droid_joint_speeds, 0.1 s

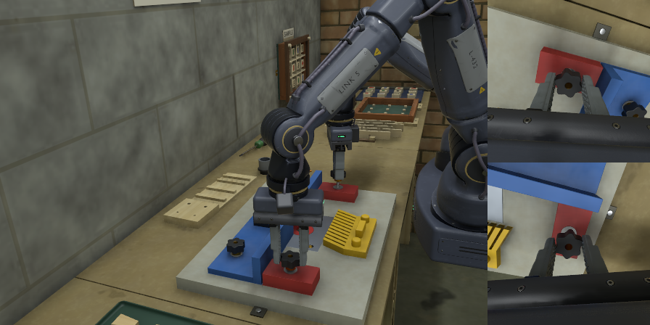R joints -13 58 52 97 -56 74 -111, 353 98 94, 0 0 -100, 32 -95 0, 34. L joints 6 19 -39 102 -4 49 -119, 355 470 80, 0 0 -100, 98 18 0, 34. Torso joints 521. Base. Camera 141 1087 503, 40 -85 -35, -91 -40 -6

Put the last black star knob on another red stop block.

[0.01, 0.03, -0.04, 0.03, -0.04, -0.05, 0.01, 1.00, 0.00, 0.00, 0.00, 0.00, 0.00, 0.00, 0.00, 0.78, 0.000, 0.000, 0.000, 0.00]
